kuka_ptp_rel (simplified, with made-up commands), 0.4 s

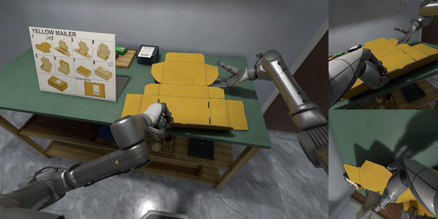R joints 48 35 -21 66 99 -71 113, 788 -158 102, 19 97 14, 9 13 -99, 104, tips 9 -10 133, 25 113 135, 6 113 135, -11 113 132. L joints 17 29 -52 135 -6 -75 73, 501 33 53, 23 -43 -87, -96 3 -27, 0, tips 16 -35 133, 25 -51 134, 6 -51 134, -11 -51 131. Torso joints 627. Base. Camera 130 9 562, 64 8 -76, 12 -99 0

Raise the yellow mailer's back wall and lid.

R: PTP_REL {A1 -0.25, A2 0.18, A3 0.02, A4 0.69, A5 -0.04, A6 0.13, A7 0.32}
R: GRIP(103.2)
R: SET_index({index_x -1.2, index_y -0.5, index_z 0.1})
L: PTP_REL {A1 7.89, A2 -4.74, A3 -0.72, A4 -2.93, A5 7.45, A6 -12.77, A7 -0.76}
L: GRIP(4.3)
L: SET_thumb({thumb_x -0.6, thumb_y 3.5, thumb_z -0.5})
L: SET_index({index_x 0.0, index_y -4.9, index_z 0.0})
L: SET_middle({middle_x 0.2, middle_y -4.1, middle_z -0.1})
L: SET_ring({ring_x 0.0, ring_y -3.9, ring_z 0.0})
